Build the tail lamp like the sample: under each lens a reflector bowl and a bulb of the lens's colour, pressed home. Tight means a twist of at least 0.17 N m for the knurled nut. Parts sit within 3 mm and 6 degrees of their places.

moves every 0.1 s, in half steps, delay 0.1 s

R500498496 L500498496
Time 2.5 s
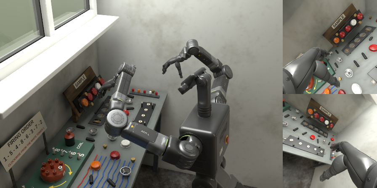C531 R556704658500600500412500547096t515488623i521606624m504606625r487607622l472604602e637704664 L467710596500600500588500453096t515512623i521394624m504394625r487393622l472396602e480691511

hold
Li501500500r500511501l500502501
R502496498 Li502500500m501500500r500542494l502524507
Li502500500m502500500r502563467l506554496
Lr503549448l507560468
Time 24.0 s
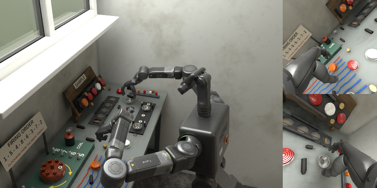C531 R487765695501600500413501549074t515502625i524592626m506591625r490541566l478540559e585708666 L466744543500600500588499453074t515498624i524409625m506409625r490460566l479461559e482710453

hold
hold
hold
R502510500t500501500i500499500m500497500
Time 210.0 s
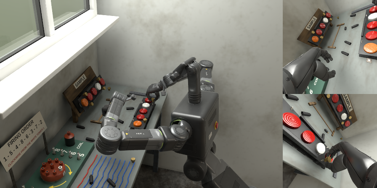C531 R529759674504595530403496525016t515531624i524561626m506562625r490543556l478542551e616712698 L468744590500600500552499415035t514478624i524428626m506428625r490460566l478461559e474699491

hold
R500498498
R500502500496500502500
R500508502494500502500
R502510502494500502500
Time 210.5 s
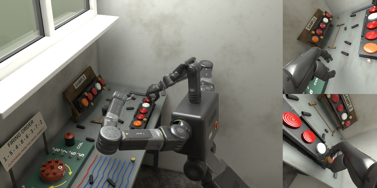C531 R529760674504596529403496525016t515531624i524561626m506562625r490543556l478542551e617712698 L468744590500600500552500415035t514478624i524428626m506428625r490460566l478461559e474699491

R502510500
R502510498
R502510498
R502510498498500500500
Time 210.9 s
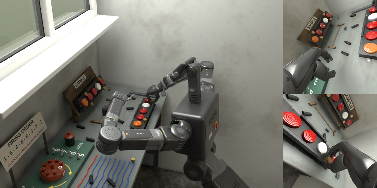C531 R529762674503596526403496525016t515531624i524561626m506562625r490543556l478542551e618713698 L468744590500600500552500415035t514478624i524428626m506428625r490460566l478461559e474699491

R500508498498506500500
R500502498500522500500
R498500498502536500500
R498500500500542500500
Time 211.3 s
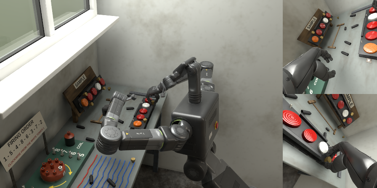C531 R529764674505597525405497531016t515530624i524561626m506562625r490543556l478542551e616714698 L469744590500600500552500415035t514478624i524428626m506428625r490460566l478461559e474699491

R498498500500542500500
R498498500500542500500
R498500500500542500500
R500500500500542500500
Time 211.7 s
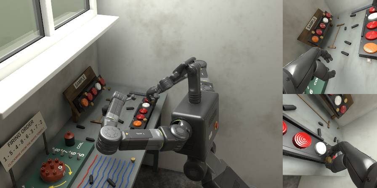C531 R529764674512597523418497557016t514530624i524560626m506562625r490543556l478542551e605712699 L468744590500600500552500415035t514478624i524428626m506428625r490460566l478461559e474699491

R500498500502542500500e440490496
R500498500502542498500i498491497
R500498500500534498500
hold
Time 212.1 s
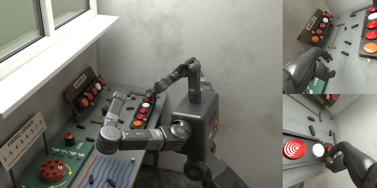C531 R529764674518597519438496578016t514530624i524560626m506562625r490543556l478542551e594711699 L468744590500600500552500415035t514478624i524428626m506428625r490460566l478461559e474699491

R502498498
R502498498500500500500
hold
R502500498500502500500
R502500498500514500500e482486495
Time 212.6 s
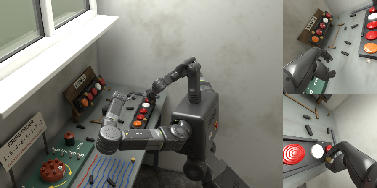C531 R528764674520597517445497583016t514530624i524560626m506562625r490543556l478542551e591711699 L468744590500600500552500415035t514478624i524428626m506428625r490460566l478461559e474699491

R500500498500530500500e466470493
R500500500500540500500e458460489
R500500500500542500500t504514496e456458485
R502500498500542500500e458454483
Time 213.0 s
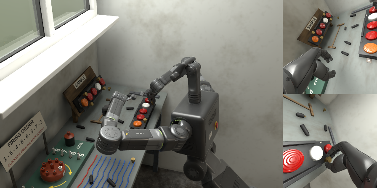C531 R528764674522597513460496591016t514530624i524560626m506562625r490543556l478542551e586706698 L468744590500600500552500415035t514478624i524428626m506428625r490460566l478461559e474698490

R502500498500540498500e464458485
R502500498500526498500
R502500498500512500500
hold
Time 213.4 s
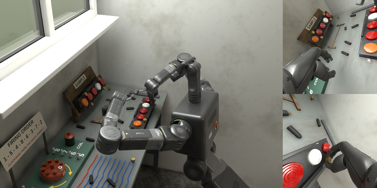C531 R528764674525597508484496599016t514531624i524561626m506563625r490543556l478542551e579699695 L468744590500600500552500415035t514478624i524428626m506428625r490460566l478461559e474698490

hold
hold
R502500498500500504500t502508498i499494498m500497499e504490500
R504498500498500510500t500501500i500499500m500499500e516484498
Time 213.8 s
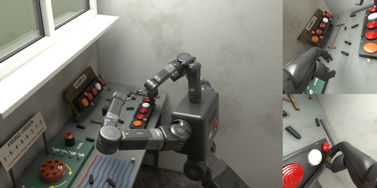C531 R528764674525597507485496599016t514531624i524561626m506563625r490543556l478542551e579699694 L468744590500600500552499415035t514478624i524428626m506428625r490460566l478461559e474698490

R506496500497498518500t500499500i500501500m500501500e530484503
R506496500497498526500t500499500i500502500m500502500
R506496500497500530500t500498500i500502500m500503500
R506494498497500530500t500498500i500503500m500503500
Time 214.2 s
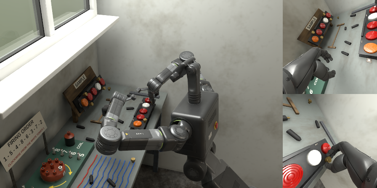C531 R529764675514599506485496599019t514529624i524563626m506564625r490543556l478542551e584696695 L468744590500600500552500415035t514478624i524428626m506428625r490460566l478461559e474699490

R506494486497496520500t500497500
R511494476500494508500t501499500i500504500r500499502l500499502
R527494483500492502500r500498504l500498504
R542496499500492500500i499499499m500497499r500499504
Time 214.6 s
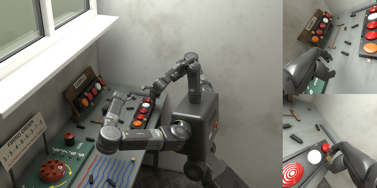C531 R529764673499600505484495599028t514526624i525569627m506570626r490543556l478542551e590698697 L469744590500600500552500415035t514478624i524428626m506428625r490460566l478461559e474699490

R535498529500492498500i498495498m500495499
R505498548500492498500i498492498m500498500r500500501
R451498531500492500500m500500501r500499502l501500501e484490498
R416500496500492500500i500499500m500501500r500499503l501499502
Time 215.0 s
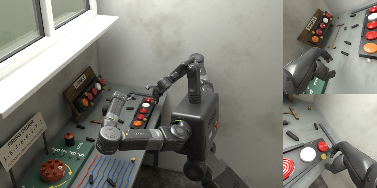C531 R534763677499600505478495598025t515527624i523568625m506566625r490541560l478540555e601701698 L469743590500600500552500415035t514478624i524428626m506428625r490460566l478461559e474699490

R435498456500494500500r500499503l501499502
R482498443502494502500t514508500r500500502l500500502
R549498469502494500500t505505499r500500502
R588498509500492500500t501501500r500500502l500500502
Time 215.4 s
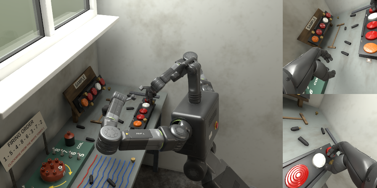C531 R523763672499600505473495596026t515526624i523567625m506567625r490540564l479539557e588697696 L468744590501600500552499415035t514478624i524428626m506428625r490460566l478461559e474699491

R571500544498494500500
R520502553498494498500t498499501m500493499
R451498527500492500500t499499500m500499500
R414500485500492498500
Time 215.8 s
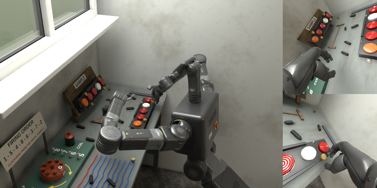C531 R534763678498600504469495595026t516527625i524568625m506567625r490540565l478539559e605702698 L469743590500600500552500415035t514478624i524428626m506428625r490460566l478461559e474698490

R439498450502492500500
R488496442502494502500t513508500
R555498474500494500500
R588498517500494502500t501500500
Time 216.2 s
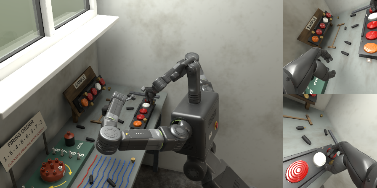C531 R524764672499600505463495593025t515527624i523567625m506567625r490540565l478539559e592699697 L468744590501600500552499415035t514478624i524428626m506428625r490460566l478461559e474699491

R565500550500494500500t499498501
R512502554498492498500m499494498
R447498520500492500500m500499500
R417500478500492500500
